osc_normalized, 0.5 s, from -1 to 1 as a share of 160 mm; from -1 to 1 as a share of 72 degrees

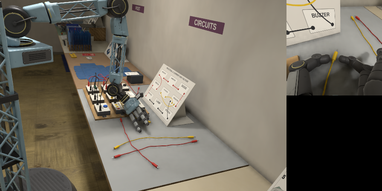R 579 -439 10, 34 -71 -61, -84 -52 14, 23, tips 0 -23 157, 30 124 157, 0 23 160, -30 125 157. Base. Camera -431 -1201 712, 72 58 -39, 65 -75 8

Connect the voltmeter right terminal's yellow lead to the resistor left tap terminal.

[-0.010, -0.030, 0.000, 0.000, 0.000, 0.000, 0.65, 0.000, -0.007, 0.007, 0.000, 0.000, 0.000, 0.000, 0.000, 0.000, 0.000, 0.000, 0.000, 0.000, 0.000, 0.000]
